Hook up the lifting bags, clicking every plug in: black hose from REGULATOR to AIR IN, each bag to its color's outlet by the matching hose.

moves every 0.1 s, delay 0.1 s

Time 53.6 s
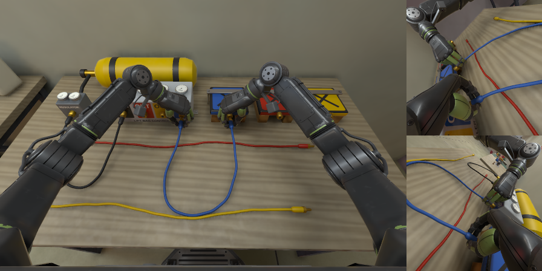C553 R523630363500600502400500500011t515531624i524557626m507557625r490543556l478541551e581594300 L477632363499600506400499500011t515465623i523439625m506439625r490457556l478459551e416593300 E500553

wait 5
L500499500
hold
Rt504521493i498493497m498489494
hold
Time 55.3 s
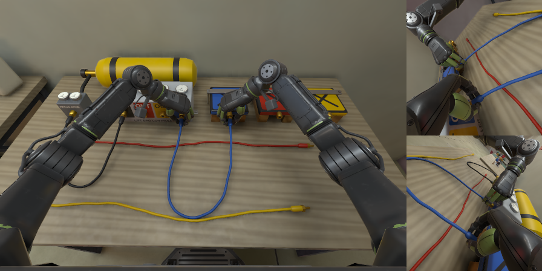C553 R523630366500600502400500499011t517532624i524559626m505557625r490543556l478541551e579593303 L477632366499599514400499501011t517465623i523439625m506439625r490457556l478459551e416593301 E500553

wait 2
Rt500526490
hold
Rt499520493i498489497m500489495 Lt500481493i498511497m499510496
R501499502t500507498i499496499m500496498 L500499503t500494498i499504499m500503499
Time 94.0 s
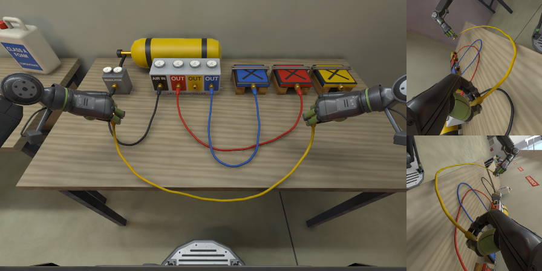C553 R586611350500589545400500500011t517532624i524559626m507558626r490543556l478541551e622585261 L426612350500589545400500500012t515469624i524442625m506443625r490457556l478458551e377586264 E500553

hold
Lt500480493
hold
R500498500 L499499500
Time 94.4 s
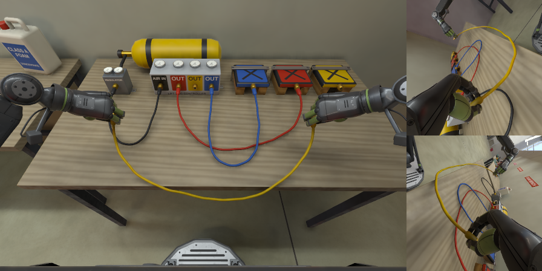C553 R586611351500589546400500500011t517532625i524559626m507558626r490543556l478541551e622585261 L426612351500589545400501500012t515469624i524442625m506443625r490457556l478458551e377586265 E500553

hold
hold
R499499499 L500499499
Rt499521492
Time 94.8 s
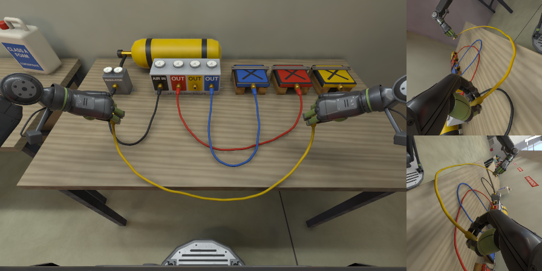C553 R586611351500589546400500500011t517532625i524559626m507558626r490543556l478541551e622585261 L426612351500589545400501500011t515469624i524442625m506443625r490457556l478458551e377586265 E500553

hold
B503497500
B509490500
B516481500
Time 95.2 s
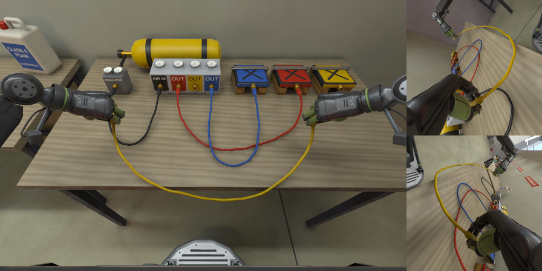C553 R586611351500589546400500500011t517532624i524559626m507558626r490543556l478541551e622586262 L426612351500589545400501500011t515469624i524442625m506443625r490457556l478458551e378586266 E500553

B523472501
B530464501
B535458501
B539454500
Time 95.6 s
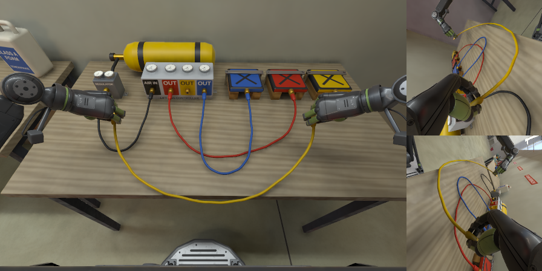C553 R587611351500589546400500500011t517532624i524559626m507558626r490543556l478541551e623586263 L427612351501589545400501500011t514469624i524442625m506443625r490457556l478458551e379587267 E500553

B541452501
B542450501
B542450501
B541451501
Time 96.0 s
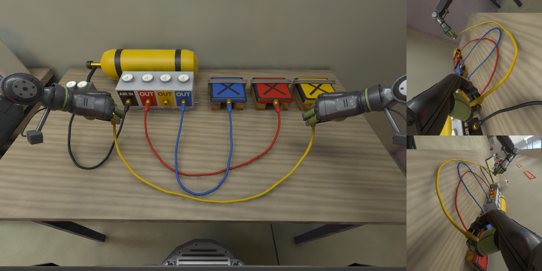C553 R586611351500589545400500500011t516532624i524559626m507558626r490543556l478541551e622586262 L426612351500589545400501500011t514469624i524442625m506443625r490457556l478458551e377586265 E500553

B539454501
B535458500
B530464500
L497499498 B525471501
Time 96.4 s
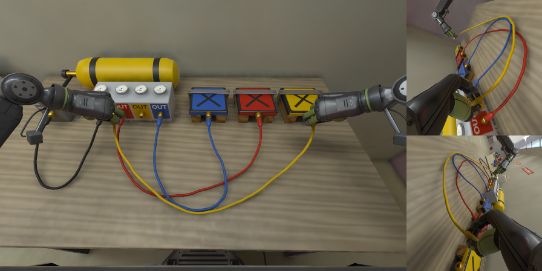C553 R586611350500589545400500500011t517532624i524559626m507558626r490543556l478541551e621585261 L426612350500589545400500500011t515469624i524442625m506443625r490457556l478458551e376586265 E500553

B518479501
B510488500
hold
hold
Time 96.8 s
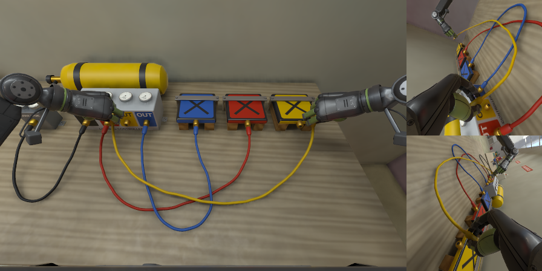C554 R585611350499589545400500500011t516532624i524559626m507558626r490543556l478541551e620585260 L425612350500589545400500500011t514469624i524442625m506442625r490457556l478458551e376586263 E500553

hold
hold
hold
Rt498521493
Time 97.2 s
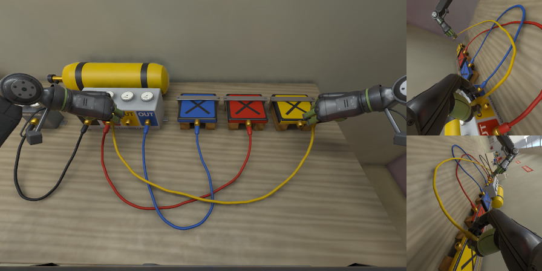C553 R586611351500589546400500500011t516532624i524559626m507558626r490543556l478541551e622586262 L426612351500589545400501500011t514469624i524442625m506442625r490457556l478458551e378586266 E500553

hold
hold
hold
Lt501480493i498511496m500509496
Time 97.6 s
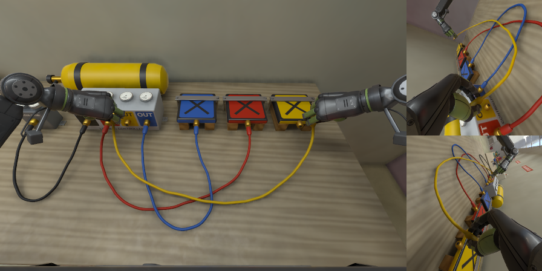C553 R586611351500589546400500500011t516532625i524559626m507558626r490543556l478541551e622586261 L426612351500589545400500500011t514469624i524442625m506442625r490457556l478458551e377586265 E500553

R500501499498500500500 L500502499498500500500
R500510500493500500500 L502510500493500500500
R501517500487500500500 L503517500488500500500
R501520500485499500500 L504521500486501500500
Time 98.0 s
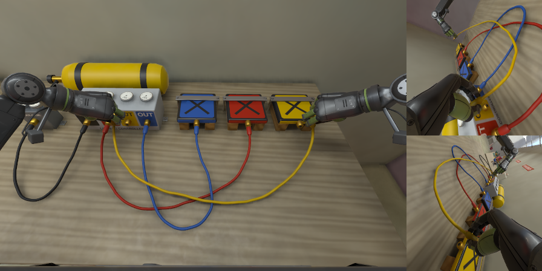C553 R586613351500591541400500500011t516532625i524559626m507558626r490543556l478541551e621586264 L426614351500591541400501500011t514469624i524442625m506442625r490457556l478458551e378587267 E500553

R501520500485499499500 L503521500486501501500
R500520499485500499500 L503520499486500501500
R500519499485500499500 L503519498486500500500
R501518499485500500500 L503518498486500500500
